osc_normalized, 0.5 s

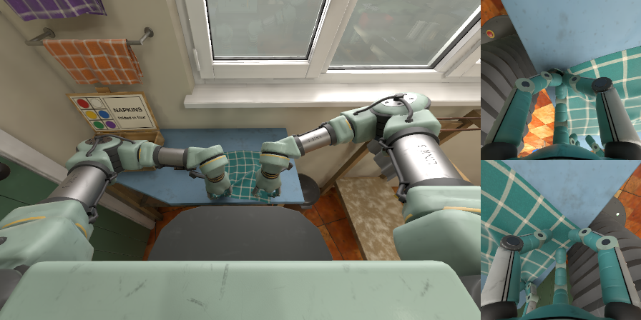R 364 -96 29, 0 0 -100, -100 -1 0, 27, tips 0 -22 147, 19 11 147, -18 11 146. L 362 80 14, 0 0 -100, 97 26 0, 1, tips 0 11 144, 7 -2 144, -7 -3 144. Base. Head 0 54. Camera 99 0 619, 58 0 -82, 0 -100 0

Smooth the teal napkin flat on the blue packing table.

[0.023, -0.066, 0.002, 0.001, 0.001, 0.133, 0.37, 0.000, -0.050, 0.000, 0.043, 0.022, 0.000, -0.032, 0.017, 0.000, 0.000, 0.000, 0.000, 0.000, 0.000, 0.000, 1.00, 0.000, 0.000, 0.000, 0.000, 0.000, 0.000, 0.000, 0.000, 0.000, 0.000, 0.000, 0.000, 0.000, 0.000]
